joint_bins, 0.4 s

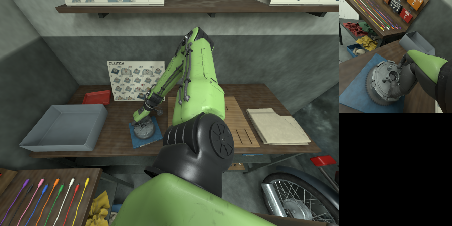R joints -53 107 111 5 72, 382 -343 83, 0 0 -100, 73 68 0, 27, tips 16 18 106, 16 76 108, 6 44 74, -10 41 66. Torso joints 783. Base. Head -66 52. Camera 80 -69 681, 25 -56 -79, -91 -41 0

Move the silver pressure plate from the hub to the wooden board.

128 128 128 128 128 72 128 128 128 128 128 128 128 128 128 128 128 128 121 128 128 128 128 128
